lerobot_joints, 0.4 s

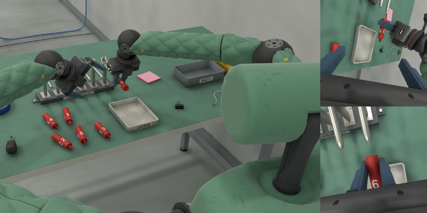R joints 97 14 -107 64 -90 63 -140, 1043 18 101, 33 8 -94, 20 -98 -1, 23. L joints 90 52 -90 102 -84 37 -114, 895 158 199, 47 -65 -60, 12 -63 77, 110. Torso joints 636. Camera -316 383 911, 78 -31 -54, -32 -94 8
{"right_j1.pos": 97.0, "right_j2.pos": 14.2, "right_j3.pos": -106.9, "right_j4.pos": 63.9, "right_j5.pos": -90.1, "right_j6.pos": 62.9, "right_j7.pos": -139.9, "right_grip.pos": 21, "left_j1.pos": 89.8, "left_j2.pos": 52.0, "left_j3.pos": -90.0, "left_j4.pos": 101.6, "left_j5.pos": -84.3, "left_j6.pos": 36.6, "left_j7.pos": -113.7, "left_grip.pos": 100, "t1.pos": 636.5}

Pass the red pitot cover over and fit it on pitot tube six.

{"right_j1.pos": 97.0, "right_j2.pos": 13.7, "right_j3.pos": -107.0, "right_j4.pos": 63.2, "right_j5.pos": -90.2, "right_j6.pos": 63.2, "right_j7.pos": -140.3, "right_grip.pos": 1, "left_j1.pos": 89.8, "left_j2.pos": 52.0, "left_j3.pos": -90.0, "left_j4.pos": 101.5, "left_j5.pos": -84.2, "left_j6.pos": 36.7, "left_j7.pos": -113.8, "left_grip.pos": 100, "t1.pos": 636.5}
